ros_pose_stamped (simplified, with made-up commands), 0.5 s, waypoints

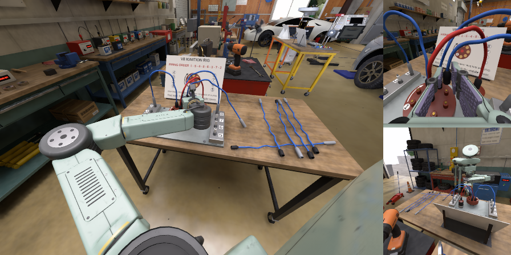R 765 -310 1036, 95 -27 -18, -27 -96 1, 18. Base. Head -29 41. Camera 230 -40 1352, 66 -36 -66, -48 -88 0
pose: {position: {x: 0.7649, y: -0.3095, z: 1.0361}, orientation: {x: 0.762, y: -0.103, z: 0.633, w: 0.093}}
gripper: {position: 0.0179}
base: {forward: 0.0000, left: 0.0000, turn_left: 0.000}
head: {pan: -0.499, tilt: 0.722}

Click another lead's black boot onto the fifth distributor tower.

pose: {position: {x: 0.7664, y: -0.3083, z: 1.0250}, orientation: {x: 0.763, y: -0.100, z: 0.632, w: 0.090}}
gripper: {position: 0.0000}
base: {forward: -0.0001, left: 0.0003, turn_left: 0.000}
head: {pan: -0.498, tilt: 0.722}
